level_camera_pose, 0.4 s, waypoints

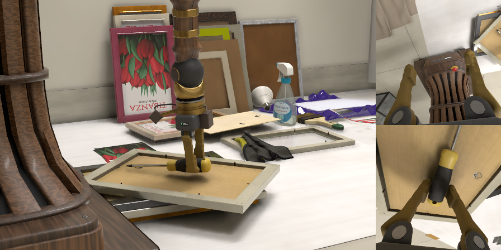R 15 421 1357, 8 100 4, 36 -6 93, 31. L -522 65 1324, 0 100 0, 90 0 44, 100. Camera 522, 0 24 97, 100 1 0
R504605589508600504536494593031 L370516581500600500590500544100

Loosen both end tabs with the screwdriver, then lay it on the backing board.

R503606590508600504536494593000
